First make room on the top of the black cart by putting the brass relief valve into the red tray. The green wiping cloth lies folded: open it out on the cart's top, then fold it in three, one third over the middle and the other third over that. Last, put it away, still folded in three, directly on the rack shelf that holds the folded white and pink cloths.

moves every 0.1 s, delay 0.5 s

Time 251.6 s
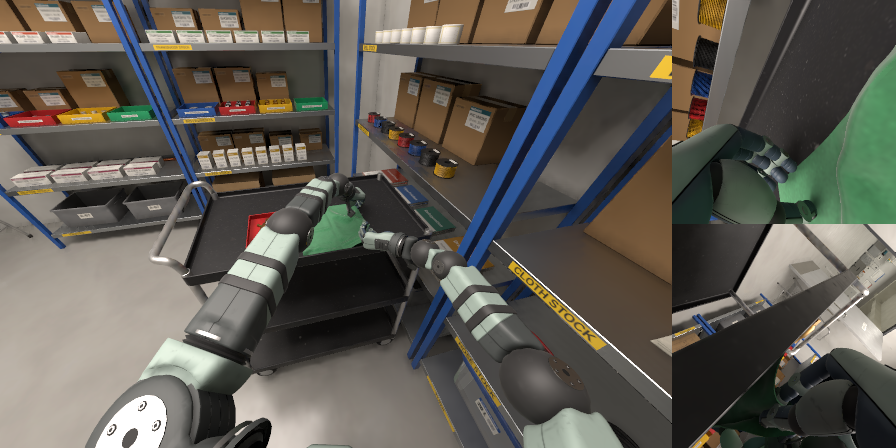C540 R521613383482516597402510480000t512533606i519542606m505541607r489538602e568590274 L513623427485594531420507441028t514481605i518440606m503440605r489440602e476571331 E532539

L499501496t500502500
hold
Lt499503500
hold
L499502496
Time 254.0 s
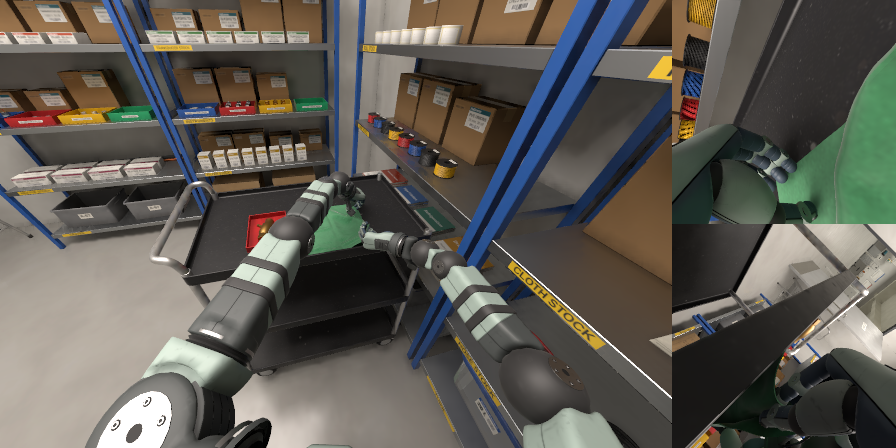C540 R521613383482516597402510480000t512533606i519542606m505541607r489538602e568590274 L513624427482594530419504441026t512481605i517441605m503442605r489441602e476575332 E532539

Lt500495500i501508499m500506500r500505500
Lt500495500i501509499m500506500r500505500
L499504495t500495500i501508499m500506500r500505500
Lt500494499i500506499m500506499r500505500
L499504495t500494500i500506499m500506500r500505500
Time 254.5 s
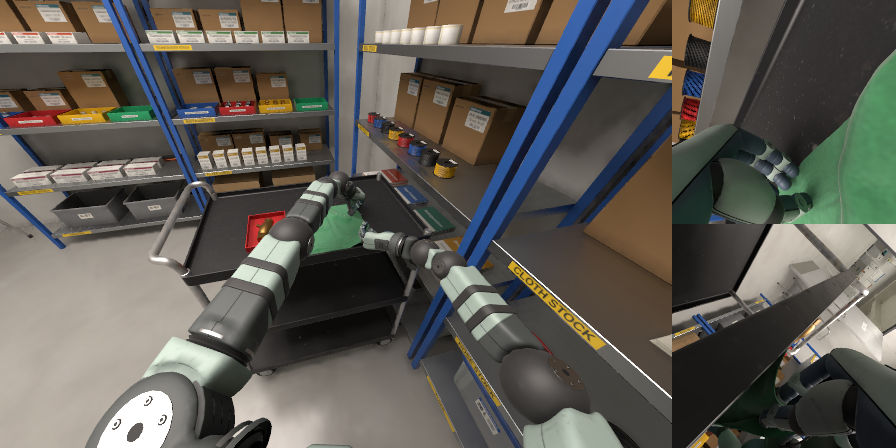C540 R521613383482516597402510480000t512533606i519542606m505541607r489538602e568590274 L513624427483594530419504441011t512473605i517447606m503450606r489449602e475576332 E532539

Lt500494500m500504500r500506500
Lt500493500i500504499
Lt501492497m500503498
L499498495t501494497i500501499m500501498r500499500
L498488495t501503499i500494501m499491501r499490501
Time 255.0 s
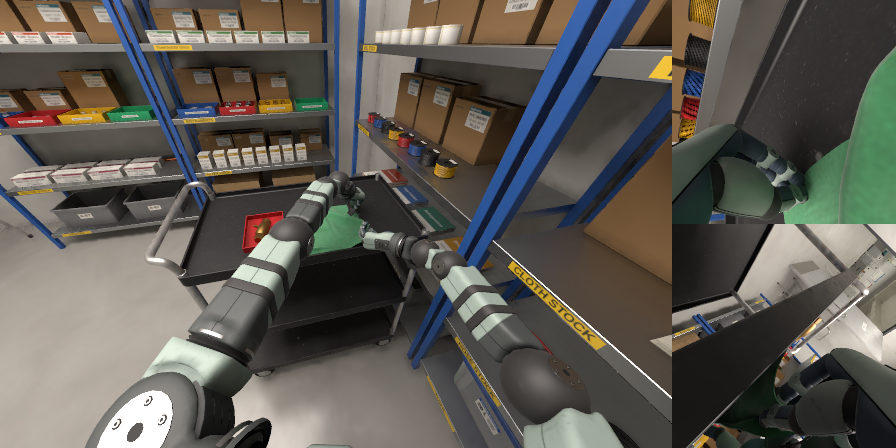C540 R522613383482516597402510480000t512533606i519542606m505541607r489538602e568590274 L513624427483594530419504441000t512466605i518458605m503459605r489457602e476576332 E532539

L496475495t501512499i500486501m500485500r500484500
L493465494t500514500i501483501m500484500r500482500
R497497497501500498500 L486464491501499499500i500488499m501488499r501488499
R493496497502499495500 L472469488500497496500t500506500i500493499r501493500
R487494496502498492500 L460474486499496494500i499497499
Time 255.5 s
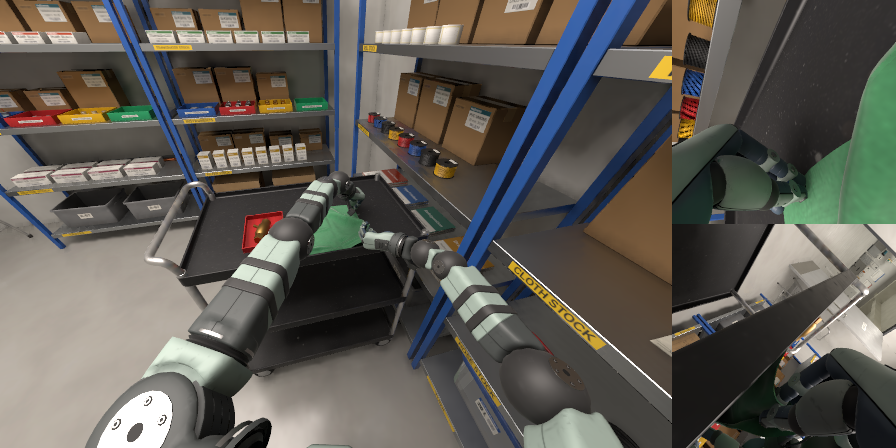C540 R522613383482516597402510480000t512533606i519542606m505541607r489538602e568590274 L512623426482594529419503441000t512466605i518458605m503460606r489461602e475573331 E532539

R482493495503498489500 L451479484499495492500r500499500
R479493495504498487500 L448481483499495492500
R479495495504497486500 L448481483499495492500
R480498495504497486500 L451481484499495493500e472479489
R480502494505497485500 L454482484499495493500
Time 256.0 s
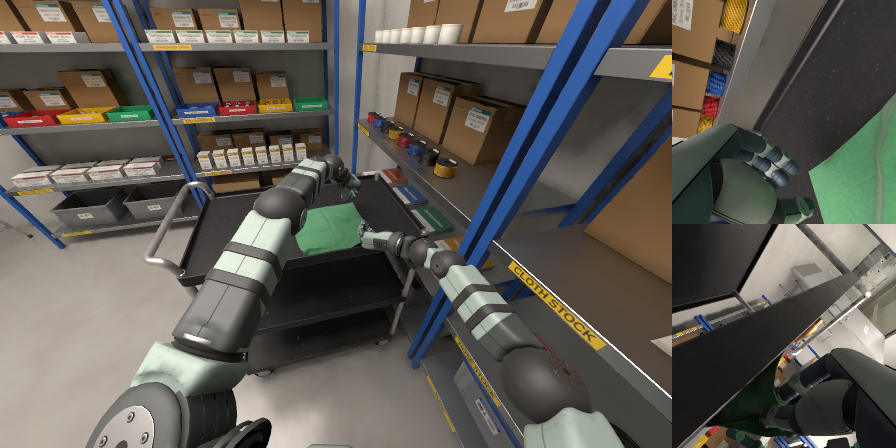C540 R519612383482515597403515480000t512533606i519542606m505541607r489538602e567589274 L504607424485595529421507439025t512479605i518442606m503442605r490441602e470549327 E532539

R481504494505497484500 L462485486499496495500
R482506494505497485500 L472490490500497496500
R484505494504497488500 L484494494
R490504495503498491500 L494497497
R495502497502499494500
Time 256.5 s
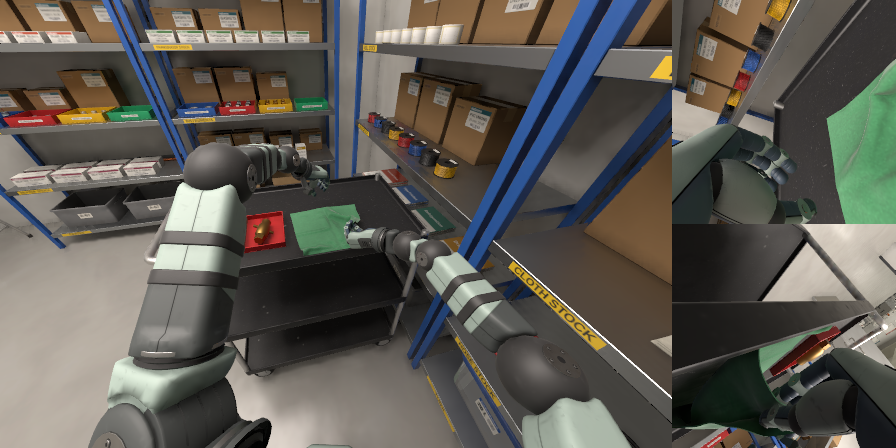C540 R509610381481513597411540477000t512533606i519542605m505541606r489538602e563583276 L478597416497596527429517432026t513480605i517441605m503441605r489441602e454533319 E532539

R498500498
hold
hold
hold
hold
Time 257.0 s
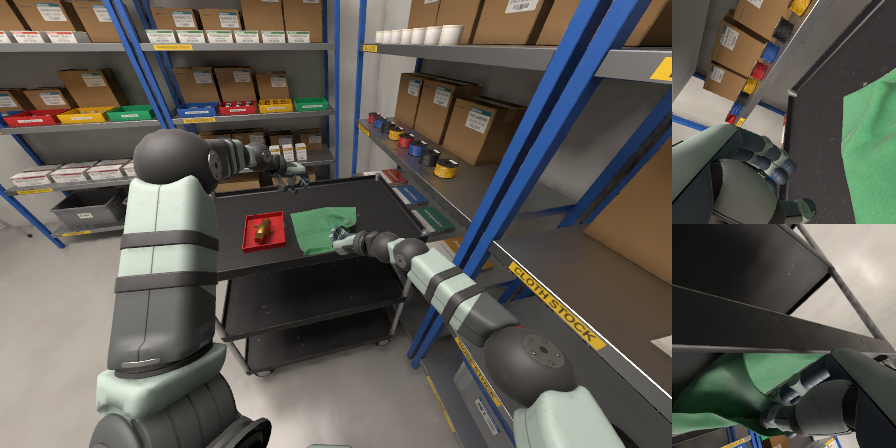C540 R501613379479510597424561477000t512534606i519542605m505541606r489538602e559580277 L467594412501596527432520429026t513480605i517441605m503441605r489441602e449530317 E532539

hold
L501499499
hold
L500499499
L500498499
hold
L502499498500499499500t500501500i500499500m500499500r500499500
L509501500498497499500
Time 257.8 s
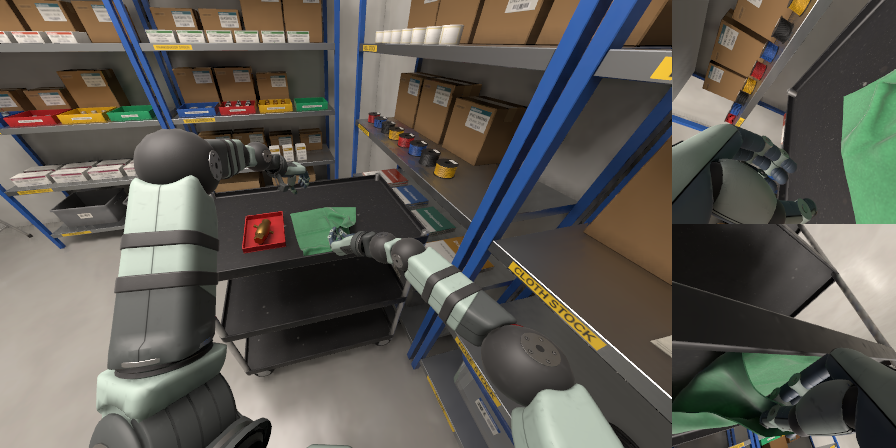C540 R500613380479510597425561477000t512534606i519542605m505541606r489538602e559580277 L468594413501596527432520429026t513480605i517441605m503441605r489441602e449530317 E532539

L518503502497494500500
L529506504496490500500
L537508506495486499500
L542509507494484499500
L544510507493484499500
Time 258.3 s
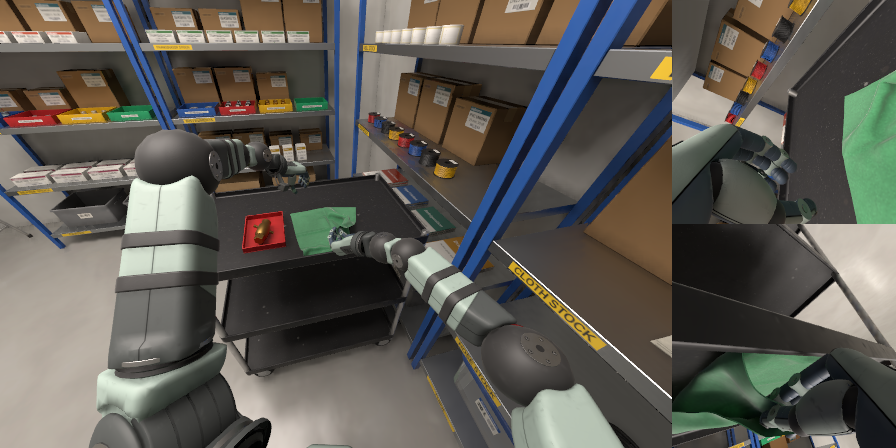C540 R500613380479510597425561477000t512534606i519542605m505541606r489538602e559580277 L468594413501597526433520428027t513480605i517441605m503441605r489440602e450530317 E532539

L545510507493484498500
L543512507493484498500
L538516507495485498500
L532520506496487498500
L527524506497488498500
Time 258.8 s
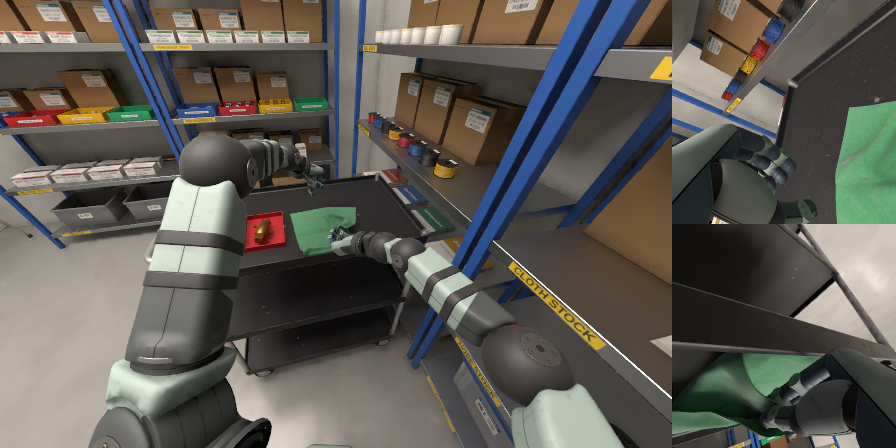C540 R500613380479510597424561477000t512534606i519542605m505541606r489538602e559580277 L485598416497599516451513414028t513481605i517440605m503441605r489440602e465535320 E532539

L523526506498489497500
L517523504499492498500
L512517501499495498500
L506508499500497499500
hold
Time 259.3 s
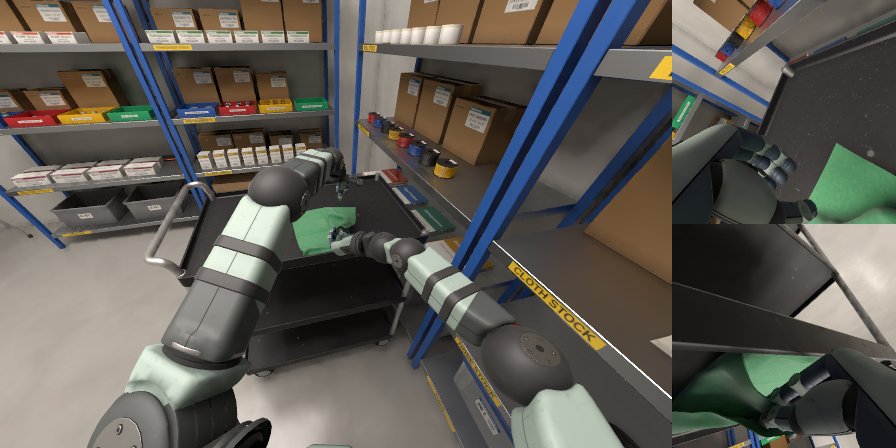C540 R500613379479510597424561477000t512534606i519542605m505541606r489538602e558580277 L505607421498600505477504403028t513481605i517440605m503441605r489440602e479551325 E532539

hold
hold
hold
hold
L499499496
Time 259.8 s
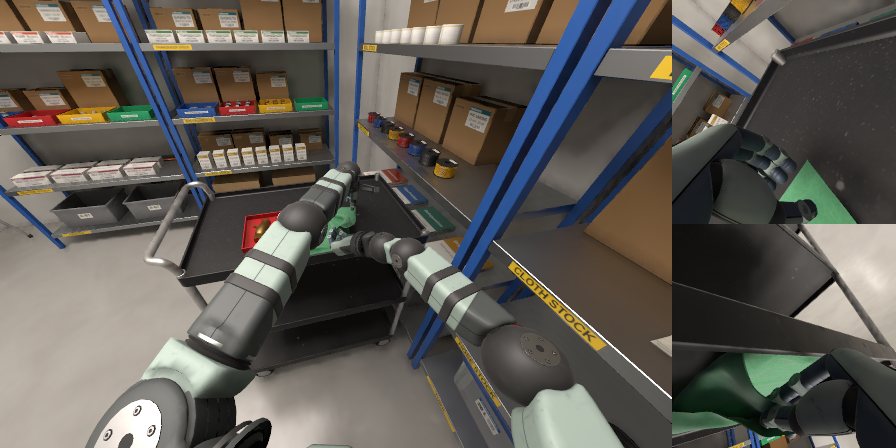C540 R500613379479510597425561477000t512534606i519542605m505541606r489538602e558580277 L512617423501600502489502401028t513481605i517440605m503440605r489440602e483564327 E532539

L498498495
hold
hold
hold
L500507498
L501513498
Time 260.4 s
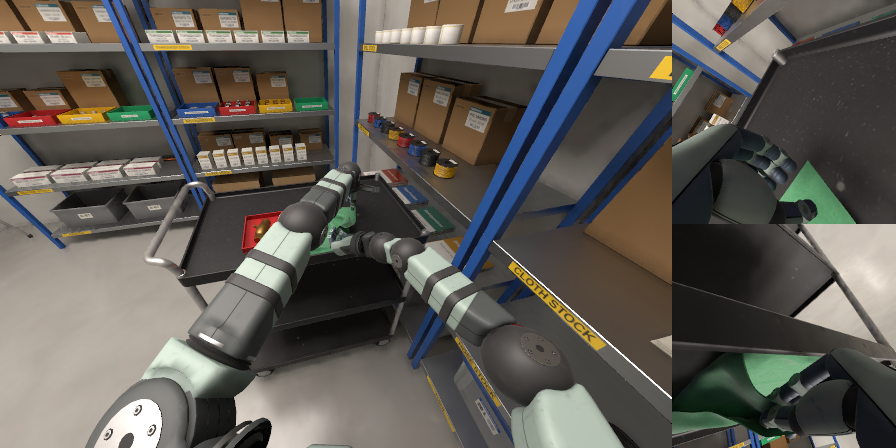C540 R500613379479510597425561477000t512534606i519542605m505541606r489538602e558580277 L512617423501600502489502401028t513481605i517440605m503440605r489440602e483563327 E532539

L500516499
L500513499
L500508497
hold
hold
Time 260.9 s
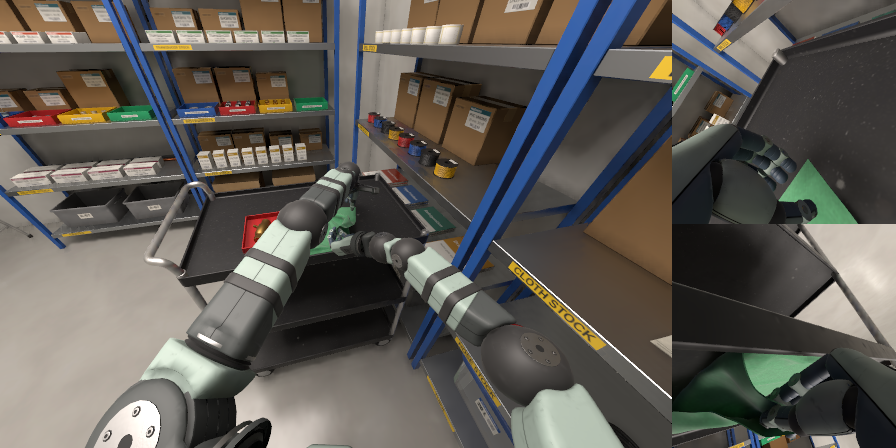C540 R500613379479510597425561477000t512534606i519542605m505541606r489538602e558580277 L512619423501600502489503401028t513481605i517440605m503440605r489440602e483565328 E532539

hold
hold
L499500497
hold
L499501496
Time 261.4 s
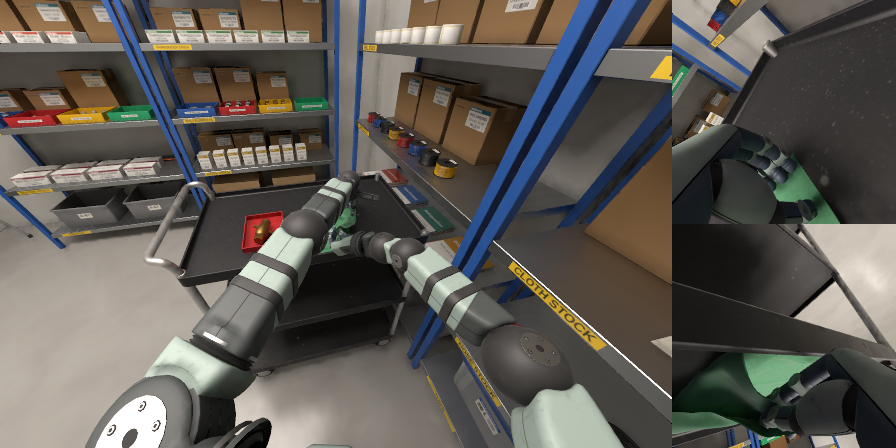C540 R500613379479510597425561477000t512534606i519542605m505541606r489538602e558580277 L512624424501600502489503401028t513481605i517440605m503440605r489440602e483569328 E532539

L499501496
L500502496
Lt500501500
hold
Lt500502500
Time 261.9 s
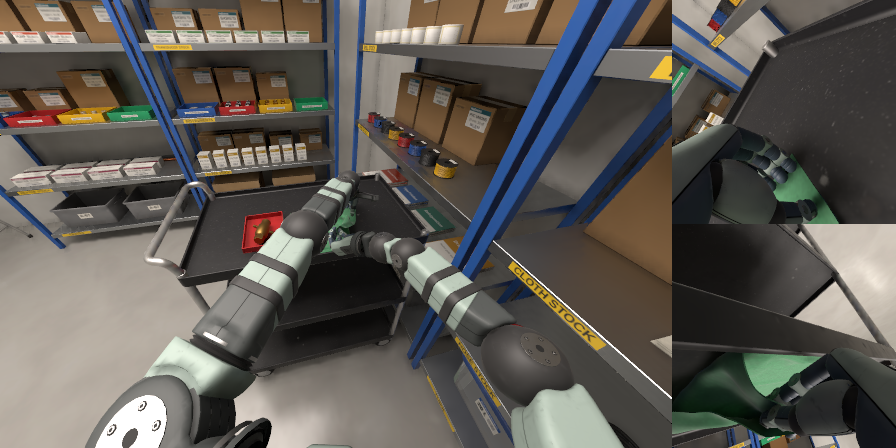C540 R500613379479510597425561477000t512534606i519542605m505541606r489538602e558580277 L512624424501600503489503401027t513481605i517440605m503440605r489440602e483569328 E532539

L499502497
Lt500499500i500501500m500502500r500502500
Lt500496500i500505500m500505500r500505500
Lm500505500r500505500
Lt500496500i500505500m500505500r500505500
Lt500496500i500505500m500505500r500505500
Li500505500m500505500r500505500
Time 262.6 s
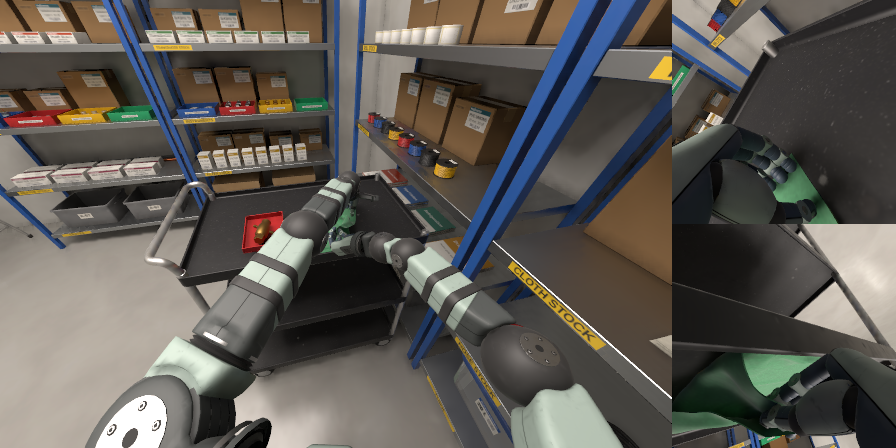C540 R500613380479510597425561477000t512534606i519542605m505541606r489538602e558580278 L513624424501600503489503401027t512480604i517440605m503441605r489440602e483569329 E532539

Lt500497500i500505500m500505500r500505500
Lt500496500i500505500m500505500r500506500
Lt500496500i500505500m500506500r500506500
Lt500496500i500505500m500506500r500506500
Lt500496500i500506500m500506500r500506500
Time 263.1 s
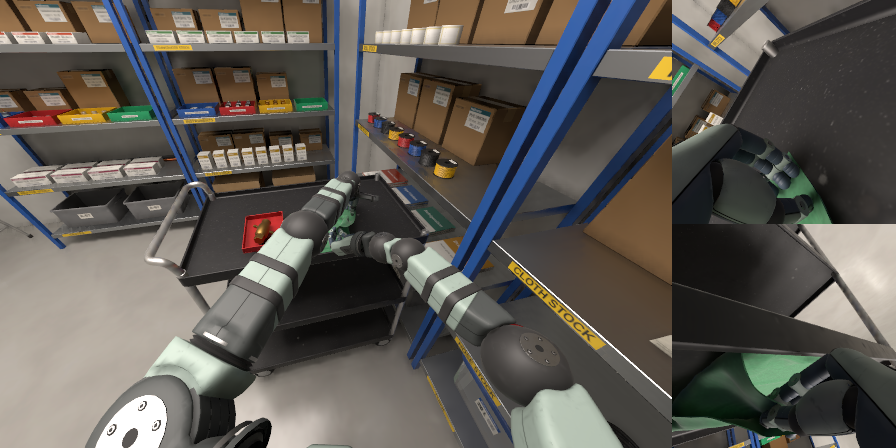C540 R500613380479510597425561477000t512534606i519542605m505541606r489538602e558580278 L512624424501600503489503401014t512475604i517448605m503449605r489448602e483569329 E532539

Lt500496500i500506499m500506499r500506500
Lt500496500i500506498m500505499
L500503497t500495500
Lt500494500i500503499
L499503496t501495498i500500501
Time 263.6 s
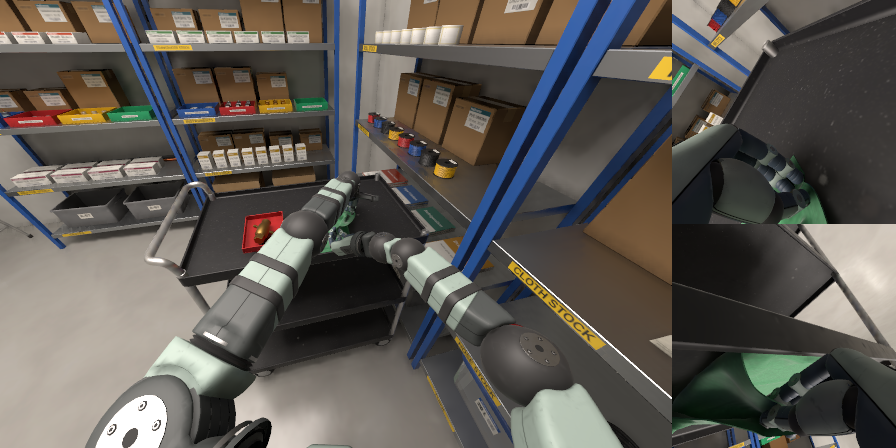C540 R500613380479510597425561477000t512534606i519542605m505541606r489538602e558580278 L512624424501600503489503401001t512470604i517455606m503457606r489457603e483569329 E532539

L499503497t502487495i499505498m501506497
Lt503480492i499510496m501508497
L499502497t502479491i499510495m501508496
hold
hold
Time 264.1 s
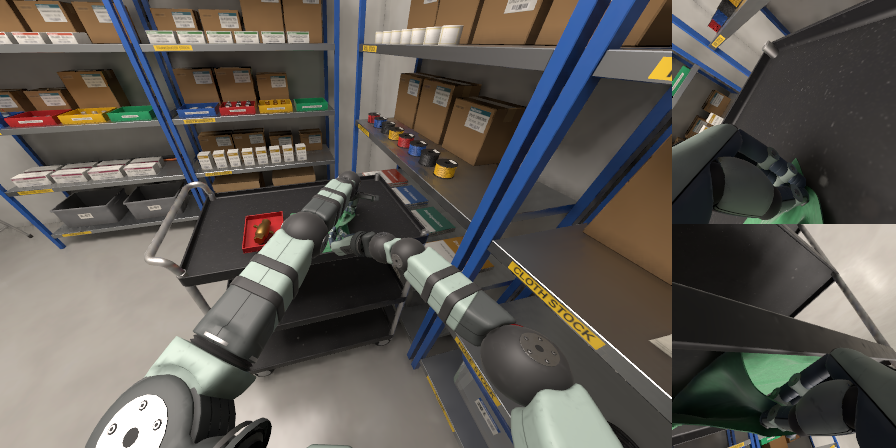C540 R500613380479510597425561477000t512534606i519542605m505541606r489538602e558580278 L513624424501600503489503401000t512468605i518459605m503460606r489461603e483570329 E532539

Li498511495
hold
L499500496
L498494496501500500500
L498486496503500500500
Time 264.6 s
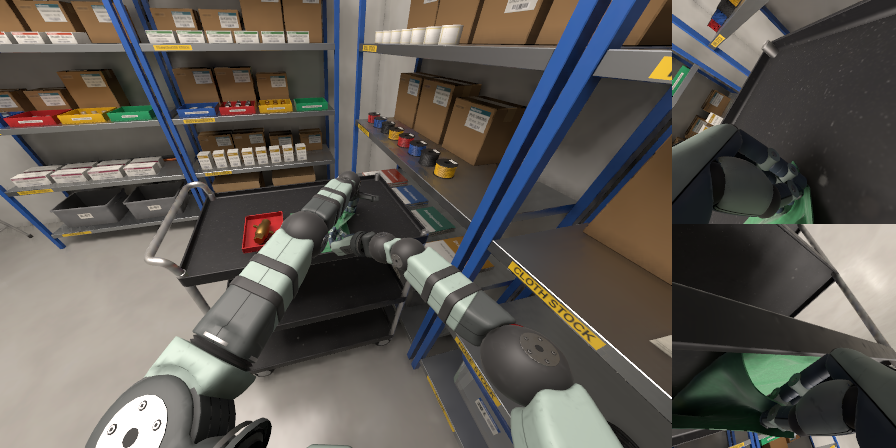C540 R500613380479510597425561477000t512534606i519542605m505541606r489538602e558580278 L513624424501600503489503401000t511462603i518460605m502462605r489461603e483570329 E532539

L498481496503500500500
R501499497 L499482496503500500500
L499489497
hold
hold
hold
